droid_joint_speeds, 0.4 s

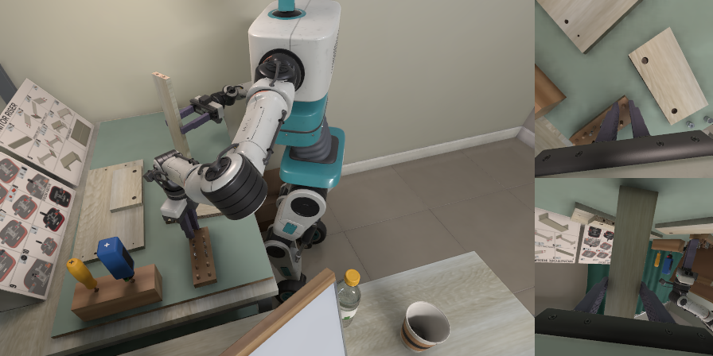R joints 17 29 -52 109 -87 12 119, 433 97 959, 42 91 0, -91 42 0, 70. L joints 99 95 -130 128 69 -67 37, 270 401 810, 0 0 -100, 0 -100 0, 22. Torso joints 384. Base. Camera -105 863 1534, 20 -69 -69, -97 -25 -4

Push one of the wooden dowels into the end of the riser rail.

[0.00, 0.00, 0.00, 0.00, 0.00, 0.00, 0.00, 0.53, 0.00, 0.00, 0.00, 0.00, 0.00, 0.01, 0.00, 1.00, 0.000, 0.000, 0.000, 0.000]
